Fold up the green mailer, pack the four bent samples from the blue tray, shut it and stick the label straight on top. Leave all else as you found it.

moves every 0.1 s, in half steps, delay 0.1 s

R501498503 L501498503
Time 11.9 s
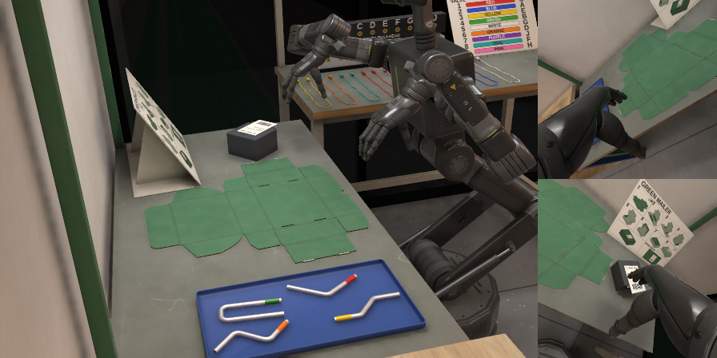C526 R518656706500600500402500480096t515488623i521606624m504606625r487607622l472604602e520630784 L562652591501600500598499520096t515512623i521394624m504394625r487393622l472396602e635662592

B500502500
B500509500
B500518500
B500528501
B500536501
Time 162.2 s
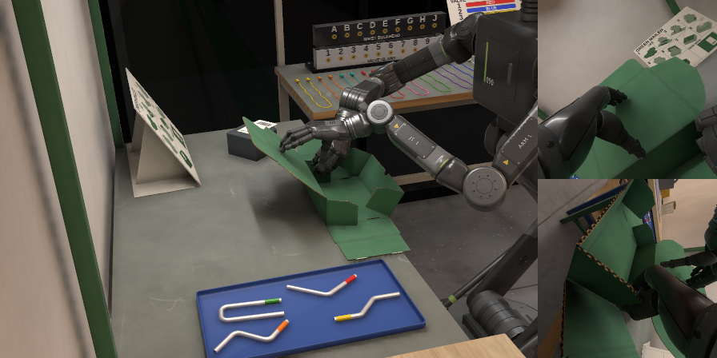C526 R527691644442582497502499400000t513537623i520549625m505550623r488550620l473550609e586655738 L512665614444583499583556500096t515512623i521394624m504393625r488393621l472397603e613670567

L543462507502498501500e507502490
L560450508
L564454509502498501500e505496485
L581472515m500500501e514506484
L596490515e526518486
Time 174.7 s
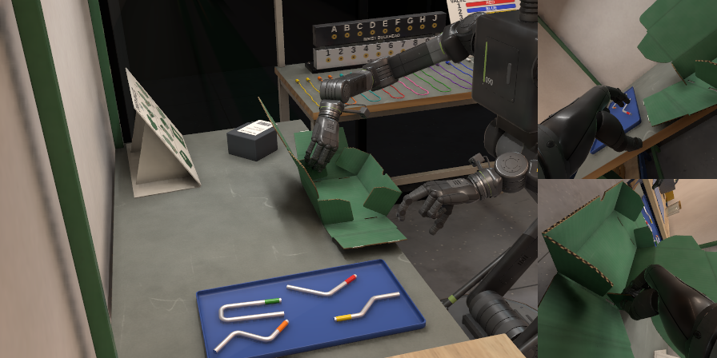C526 R524687646459591498507501400000t514537623i521549625m504550624r488550621l473553609e580649735 L573679549444583492582556512075t515498624i524407625m506409625r490460566l479461560e691652521

L502520529496496518500t500491500i500506500m500501500r500500499l500500498
L500524529498494519500t500499500i500501500r499500500l500501500
L489530528497490521500t500503500m500502500r500500501l500500501
L475540526496486523500t500504500r500500501l500500501
L462532520495486520500e481584613
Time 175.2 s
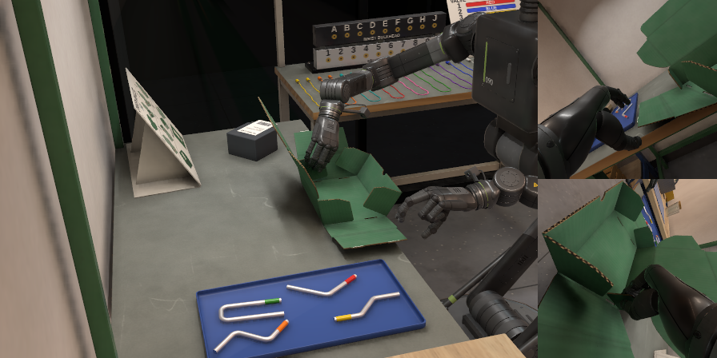C526 R524687646459591498507501400000t514537624i521549625m504550624r488550621l473553609e580649735 L572685555432572486571569515069t515495625i524411625m506410625r490460566l479461560e697671540

L456520510496486514500e466562583
L450506499498488510500e454542554
L450498495499486506500e448534542
L458476496499480502500
L471452502501472498500
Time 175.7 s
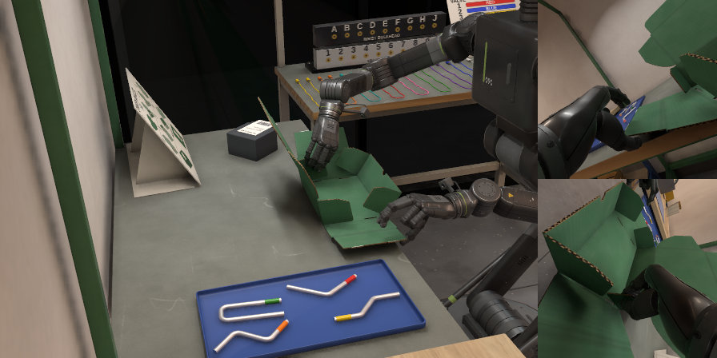C526 R524687646459591498507501400000t514537624i521549625m504550624r488550621l473553609e580649735 L560688556428565476561576521070t515495625i524411625m506411625r490460566l478461560e688686560

L482438511503468493500
L485438518506468487500
L487440523507474484500
L488444530510482483500e411510532
L487446538512490483500e407498506
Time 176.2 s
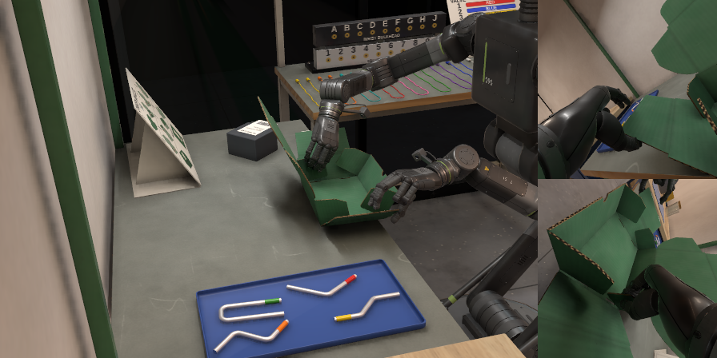C526 R524687646459591498507501400000t514537624i521549625m504550624r488550621l473553609e580649735 L556675559441572462560570539070t515496624i524411625m506411625r490460566l478461560e670692570

L484450543513496482500e403486482
L482456549511502481500t501500500e404480480
L482466553512506479500e408476484
L482474558513510482500e416476492
L483476556512512483500e424474494
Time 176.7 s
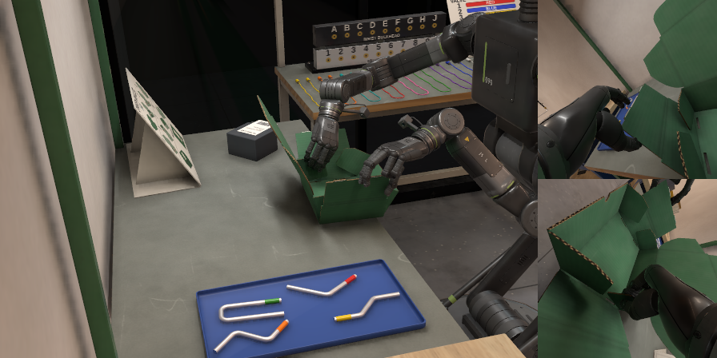C526 R523687646459591498507501400000t514537624i521549625m504550624r488549621l473553609e580649736 L553665571454583469570555545070t514496624i524411625m506411625r490460566l478461560e648689569

L490484537508508488500e451482497
hold
Lt502499500
hold
hold
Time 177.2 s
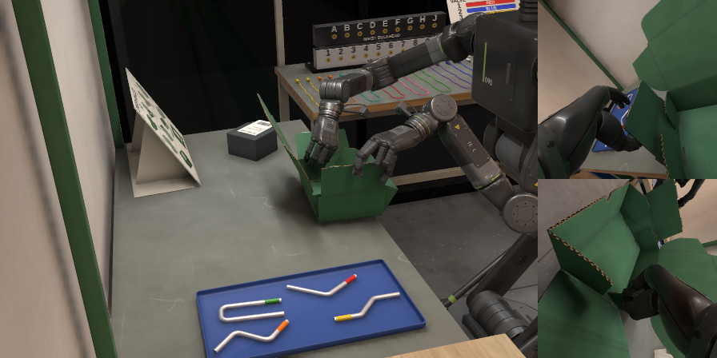C526 R523687646459591498507501400000t515537624i521549625m504549623r488548620l473553609e580649736 L551663578458587475576549544070t515496624i524411625m506411625r490460566l478461560e637686568

hold
hold
L503496497
Lt501500500
hold
Rt502530486
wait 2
L503474493505512494500t501504500i500496500m500496500
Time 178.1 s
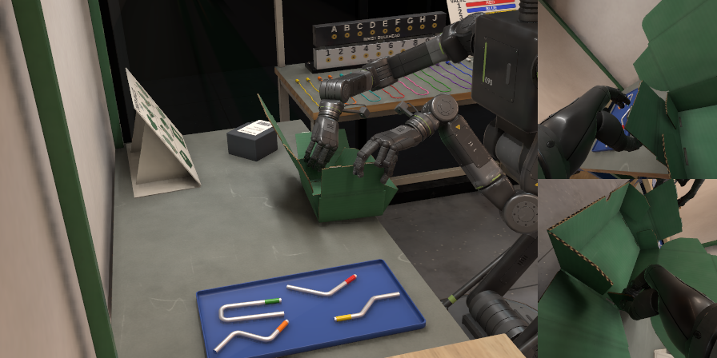C526 R523687646459591498507501400000t514537624i521549625m504549623r488548620l473553609e580649736 L551662578458587475575549544070t515496624i524411625m506411625r490460566l478461560e638686568

L505450485508526486500t501511500i500490500m500491500
L516434474507534484500t501515499i500487500m500486500
L527442464506536487500t501517496i500489499m500487500
L539468448502534495500t500509497i500494498
L547500431500530500500t499502499
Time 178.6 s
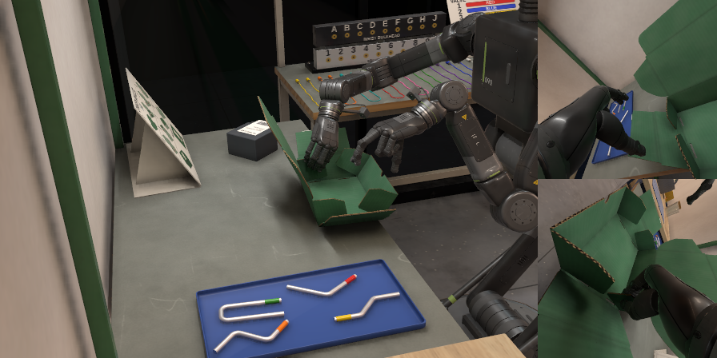C526 R523687646459591498507501400000t514537624i521549625m504550623r488549621l473553609e580649736 L554652574463592487587540530096t516511623i524397625m506397625r490460566l478461560e632681562

L552532420500526504500t499498501
L552548416500522509500
L548562419500516509500
L545572426498510508500
L540582432498506508500
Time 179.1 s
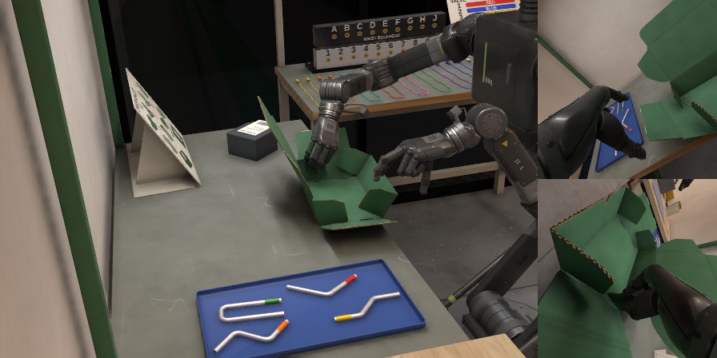C526 R523687646459591498507501400000t514537624i521549625m504550623r488549621l473553609e580649735 L565659555457590496590543511096t515513623i523399626m506394625r490460566l478461560e658684550

L534584441498502508500
L521556463
L509524484e524504515
hold
hold
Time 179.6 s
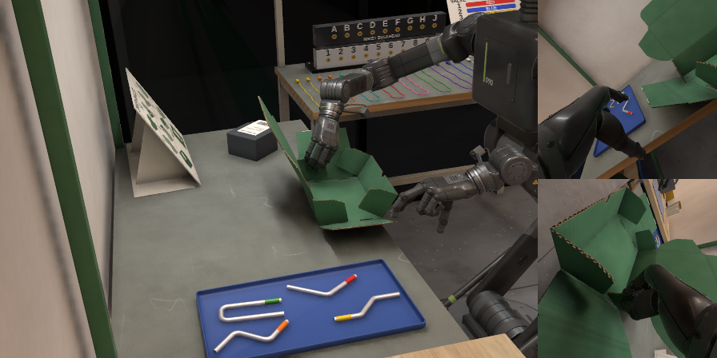C526 R524687646459591498507501400000t514537624i521549625m504550623r488549621l473553609e580649735 L572674544453588496588547508096t515513623i523399626m506394625r490460566l478461560e681685553

Rm501493496
hold
hold
Ri498482491m499494496 L498498504
hold
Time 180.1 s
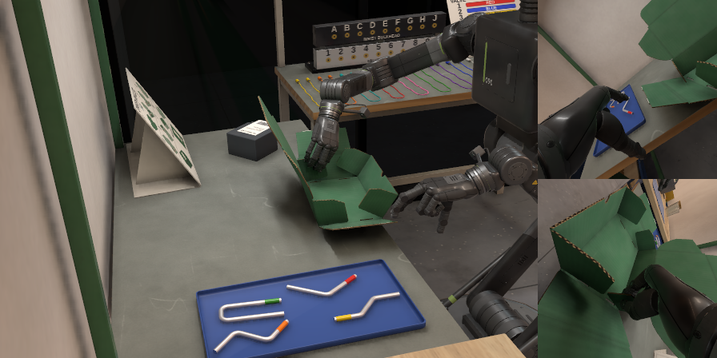C526 R524687646459591498507501400000t514537624i521549625m506550623r488549621l473553609e580649735 L572674544453588496588547508096t515513623i523399626m506394625r490460566l478461560e680685553

hold
Rt502529486i499482492m501492496
hold
hold
Ri500483492m499494496
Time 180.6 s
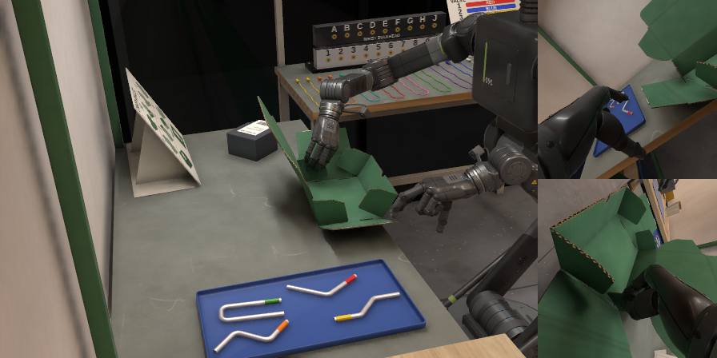C526 R524687646459591498507501400000t514538623i520550625m506550624r488549621l473553609e580649735 L572674544453588496588547508096t515513623i523399626m506394625r490460566l478461560e680685553

hold
hold
Rm500492495
hold
hold
hold
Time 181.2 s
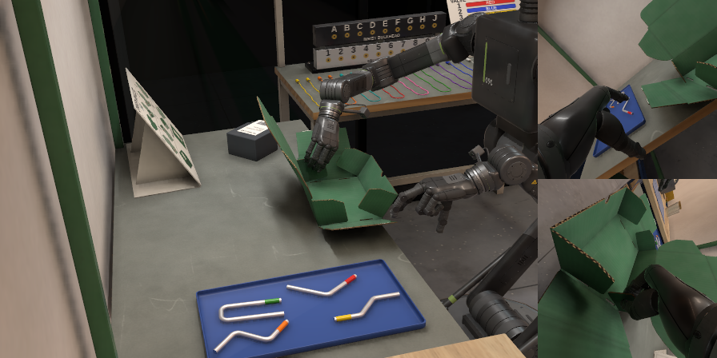C526 R524687646459591498507501400000t514538623i519550625m504550623r488549621l473553609e580649735 L572674544453588496588547508096t515513623i523398626m506394625r490460566l478461560e680685553

hold
hold
hold
Ri500483493m501491495
hold
Ri499482492
Ri497480490m502490494
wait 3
Rt501529486i498481491m503489493
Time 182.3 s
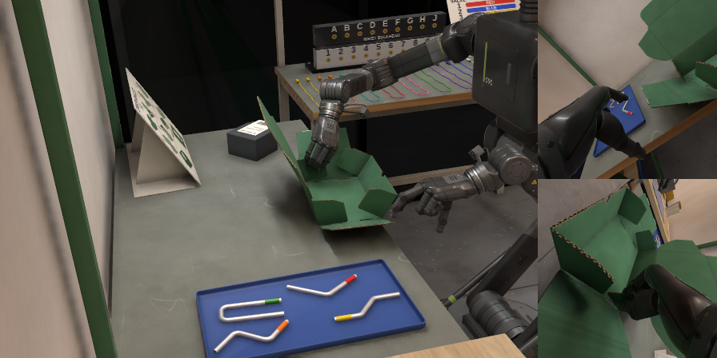C526 R524687646459591498507501400000t514538623i521549625m502549623r488549621l473553609e580649735 L572674544453588496588547508096t515513623i523398626m506394625r490460566l478461560e680685553

hold
Rm502490494
Rm501493496
Rm499494497
Rm498496498
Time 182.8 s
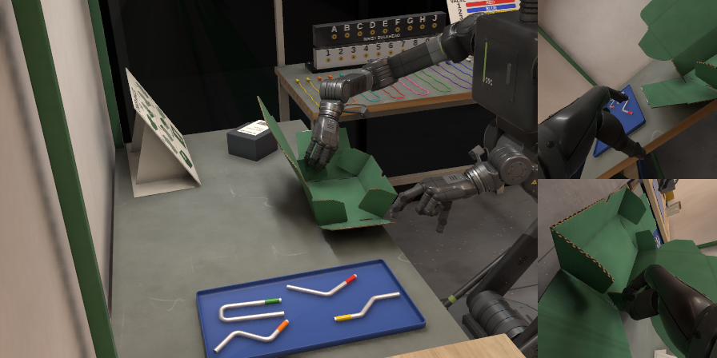C526 R524687646459591498507501400000t514538623i521550625m506550623r488549621l473553609e580649735 L572674544453588496588547508096t515513623i523398626m506394625r490460566l478461560e680685553

Rm499494496
Rm501492495
hold
hold
Rm500493496
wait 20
Le505494489
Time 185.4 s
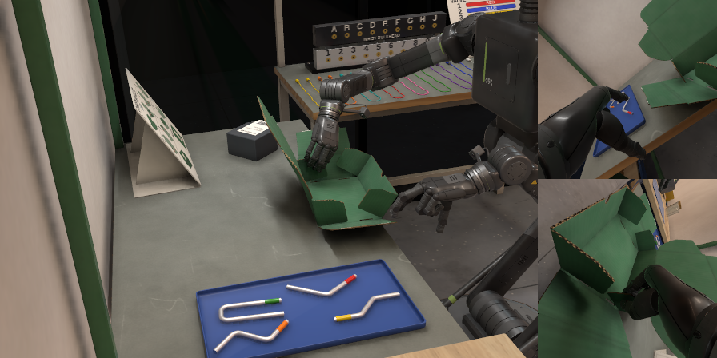C526 R524687646459591498507501400000t514538623i521550625m505550623r488549621l473553609e580649735 L572674544453588496588547508096t515513623i523398625m506394625r490460566l478461560e680685553

Le518474460
Le532454431
Le535438419
Le530432421
Le523428425
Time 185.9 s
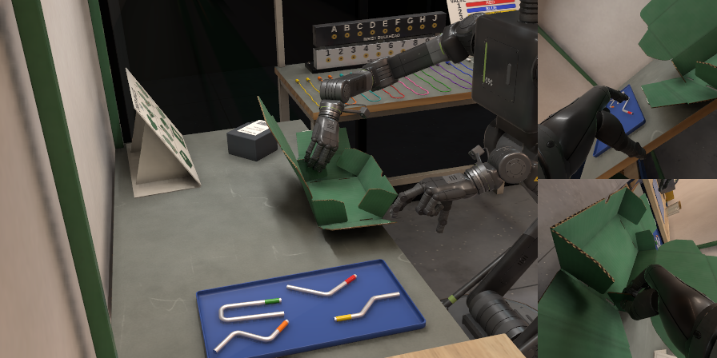C526 R524687646459591498507501400000t514538623i521550625m505550623r488549621l473553609e580649735 L571674544453588496588547508096t515513623i523398625m506394625r490460566l478461560e685678543

Le517426429
Le512424435
Le506422439
Le501422445
Le496422450
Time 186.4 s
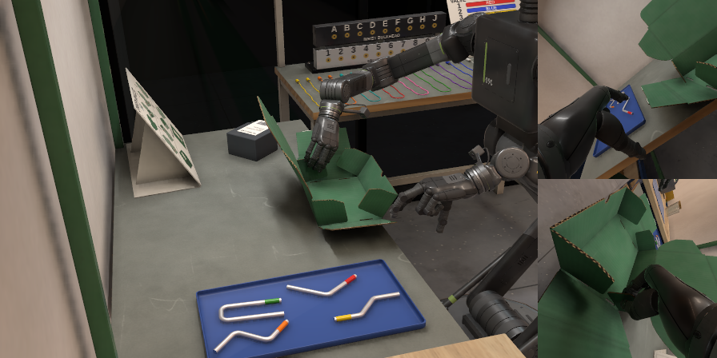C526 R524687646459591498507501400000t514538623i521550625m505550623r488549621l473553609e580649735 L571674544453588496588547508096t515513623i524398625m506394625r490460566l478461560e689660526

L499498502e492422455
Le488424459
Le484424464
Le484426468
L501498503e483432475
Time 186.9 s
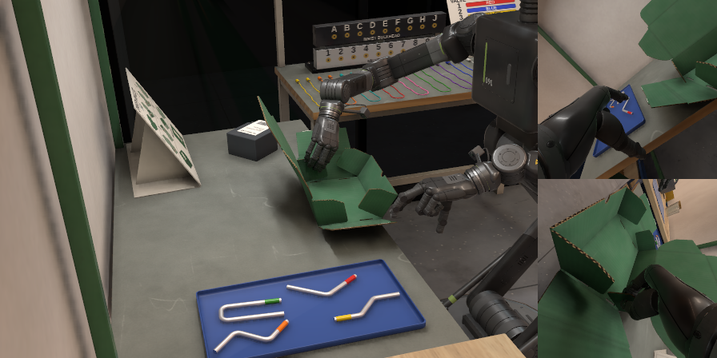C526 R524687646459591498507501400000t514538623i521550625m505550623r488549621l473553609e580649735 L571674544453588496588547508096t515513623i524397625m506394625r490460566l478461560e687641515

L499506502e482452483
L496532505500500504500e497514503
L490558507498500508500
L489576510499500511500
L490572513497500512500
